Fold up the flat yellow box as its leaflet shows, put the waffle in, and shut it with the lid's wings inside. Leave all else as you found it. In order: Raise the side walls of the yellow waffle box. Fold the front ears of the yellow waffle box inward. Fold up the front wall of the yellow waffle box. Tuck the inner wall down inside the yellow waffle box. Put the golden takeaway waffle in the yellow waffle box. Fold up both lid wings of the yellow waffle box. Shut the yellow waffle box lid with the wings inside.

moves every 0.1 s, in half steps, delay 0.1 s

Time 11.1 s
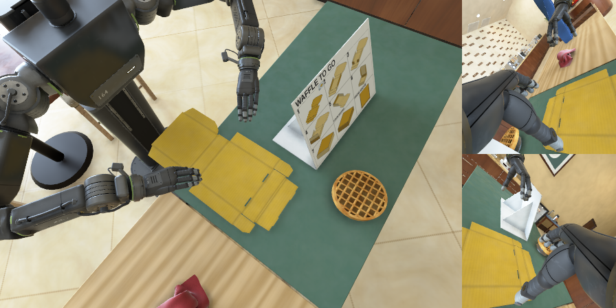C565 R454659302539591511585460535081t513490603i518589604m503590605r489590602l476588586e346632271 L498659359500591460511540591081t513510603i518411604m503410605r489410602l476412586e486628470

R498554501e502558499 L496556501e499558498
R498552501e502556499 L498554501e502556499
R499548503e502556499 L498550501e501558497
R499542503e502552499 L498542501e501554497
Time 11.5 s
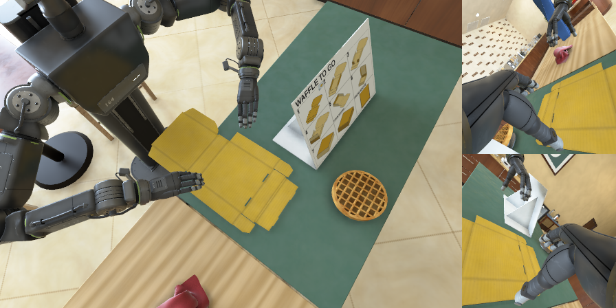C565 R454668302539591511585460535081t513490603i518589604m503590605r489590602l476588586e346642271 L498668359500591460511540591081t513510603i518411604m503410605r489410602l476412586e486637470

R498530501e502542499 L498530501e502542499
R498520501 L498518501
hold
hold
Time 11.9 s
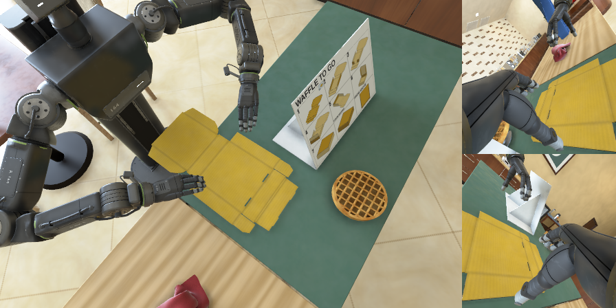C565 R454673302539591511585460535081t513490603i518589604m503590605r489590602l476588586e346649271 L498673359500591460511540591081t513510603i518411604m503410605r489410602l476412586e486644470

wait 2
Lm500502500
Li498500500m500517498r500511501l500503502
Li496500500m500540486r500539494l501520506
Li496500500m501548466r501552474l505548495
